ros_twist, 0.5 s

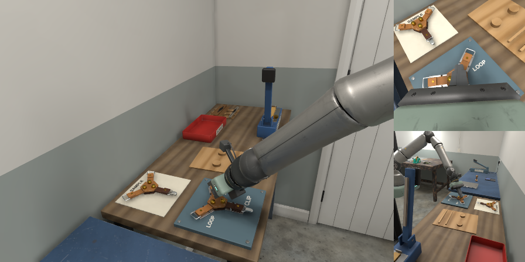R 615 67 50, 57 -34 -74, -52 -85 0, 0. Base. Camera 409 617 516, 39 -82 -41, -91 -41 -5

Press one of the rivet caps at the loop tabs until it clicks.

twist: {linear: {x: 0.000, y: -0.001, z: -0.033}, angular: {x: 0.00, y: 0.00, z: 0.00}}
gripper: {position: 0.000}
cmd_vel: {linear: {x: 0.000, y: 0.000}, angular: {z: 0.000}}
